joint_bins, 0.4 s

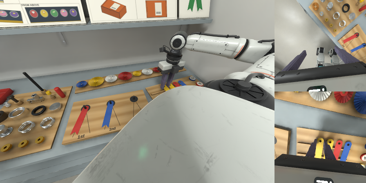R joints 81 114 -80 123 94 -89 40, 245 -501 29, 0 0 -100, -51 -86 0, 29. L joints 133 44 -100 103 -55 103 -102, 382 198 247, 0 0 -100, 30 -95 0, 128. Torso joints 285. Base. Head -52 46. Camera 120 -63 415, 43 -55 -72, -78 -62 0

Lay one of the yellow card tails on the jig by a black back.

139 113 148 134 141 100 162 49 128 128 128 128 128 128 128 255 128 128 128 128 128 128
